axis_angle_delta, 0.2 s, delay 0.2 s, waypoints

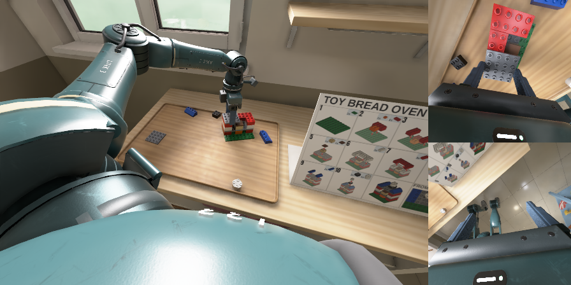R 394 -265 329, 0 0 -100, 0 -100 0, 110. L 528 331 89, 0 0 -100, -67 -74 1, 63. Base. Head 40 48. Camera 87 49 496, 52 43 -74, 64 -77 0

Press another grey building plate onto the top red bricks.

right position: 0.3 0.1 0.0; rotation: -0.42 0.91 -0.01 0.2
left position: -0.1 0.1 -0.2; rotation: 1.00 0.06 0.04 0.2; gripper: 7.4
base: 0.0 0.0 -0.1
